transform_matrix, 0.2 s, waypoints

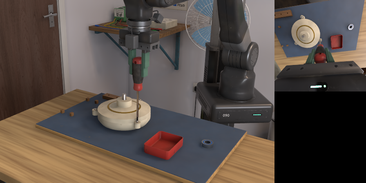R 462 -451 219, -1 0 -100, 63 77 0, 31. Camera 1434 -517 529, -93 6 -36, 6 100 1
matrix: -0.774 0.633 -0.007 0.462 0.633 0.774 0.000 -0.451 0.006 -0.004 -1.000 0.219; gripper: 0.031

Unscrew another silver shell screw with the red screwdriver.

matrix: -0.984 0.178 -0.007 0.461 0.178 0.984 -0.002 -0.453 0.007 -0.003 -1.000 0.217; gripper: 0.022
